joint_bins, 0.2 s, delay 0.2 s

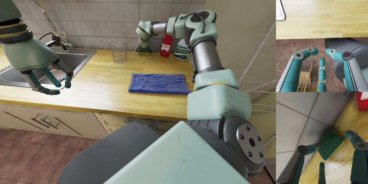R joints -62 135 48 71 -130 67 59, 701 -527 63, 56 -49 -67, -51 44 -74, 91, tips 0 -8 146, 66 38 147, -66 38 147. L joints 120 20 -89 98 -102 119 -63, 428 50 150, 0 0 -100, -21 -98 0, 24, tips 0 20 146, 17 -10 147, -17 -10 147. Torso joints 250. Camera 91 -46 373, 55 -37 -75, -56 -83 0

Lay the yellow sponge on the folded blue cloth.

127 132 121 120 137 119 128 163 128 128 128 128 128 128 128 128 128 128 128 128 128 128 128 127 44 128 128 128 128 128 128 128 128 128 127
